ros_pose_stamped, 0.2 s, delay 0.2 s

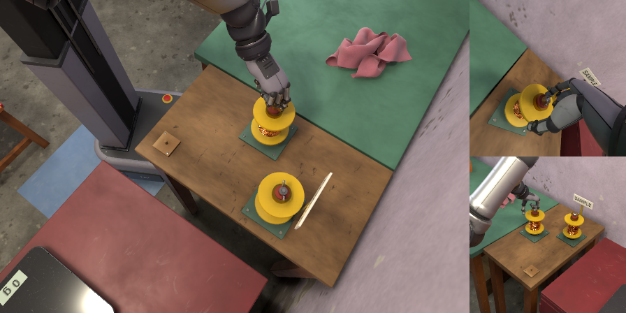R 505 -226 144, 0 0 -100, 72 -69 0, 40, tips 13 2 104, 14 72 106, 5 37 62, -8 34 55. Base. Camera 466 -582 703, -3 36 -93, 99 12 1
pose: {position: {x: 0.5049, y: -0.2261, z: 0.1441}, orientation: {x: -0.920, y: -0.392, z: 0.000, w: 0.001}}
gripper: {position: 0.0395}
thumb: {thumb_x: 0.0129, thumb_y: 0.0024, thumb_z: 0.1043}
index: {index_x: 0.0145, index_y: 0.0724, index_z: 0.1061}
middle: {middle_x: 0.0054, middle_y: 0.0366, middle_z: 0.0621}
ring: {ring_x: -0.0084, ring_y: 0.0336, ring_z: 0.0553}
base: {forward: 0.0000, left: 0.0000, turn_left: 0.000}

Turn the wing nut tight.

pose: {position: {x: 0.4849, y: -0.2350, z: 0.1436}, orientation: {x: -0.920, y: -0.391, z: 0.000, w: 0.001}}
gripper: {position: 0.0430}
thumb: {thumb_x: 0.0126, thumb_y: 0.0028, thumb_z: 0.1040}
index: {index_x: 0.0127, index_y: 0.0794, index_z: 0.1045}
middle: {middle_x: 0.0054, middle_y: 0.0366, middle_z: 0.0622}
ring: {ring_x: -0.0084, ring_y: 0.0336, ring_z: 0.0554}
base: {forward: -0.0001, left: 0.0000, turn_left: 0.000}
